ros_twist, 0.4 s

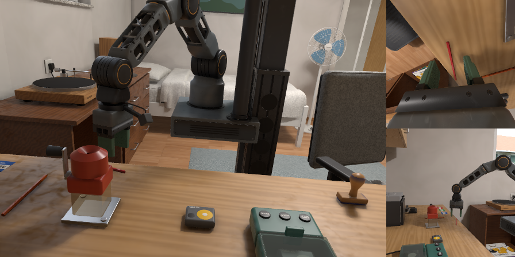R 287 484 71, 0 1 -100, 29 96 1, 52. Camera 72 1139 371, 3 -94 -34, -100 -5 6

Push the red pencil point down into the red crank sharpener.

twist: {linear: {x: -0.007, y: -0.004, z: -0.110}, angular: {x: 0.00, y: 0.00, z: -0.02}}
gripper: {position: 0.025}
